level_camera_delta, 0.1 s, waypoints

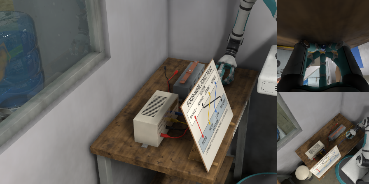R 388 1047 1823, -38 70 -61, 7 -63 -77, 16, tips 0 -20 142, 18 -2 141, 9 11 140, -8 11 140, -15 -5 140. Base. Camera 1069, -2 51 86, 100 5 0

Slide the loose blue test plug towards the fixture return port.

R497495497500500500512t500494503i503495503m504507505r496506505l493498505 B500500500
